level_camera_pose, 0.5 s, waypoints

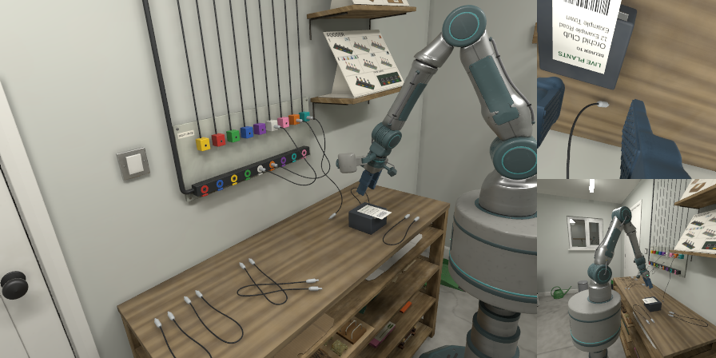R 318 525 1188, -26 93 28, -74 -1 -67, 52. Base. Camera 716, -3 35 94, 100 9 0
R579631547474593528426499433052 B500500500

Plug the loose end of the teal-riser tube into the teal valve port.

R579632550465591522429490430044
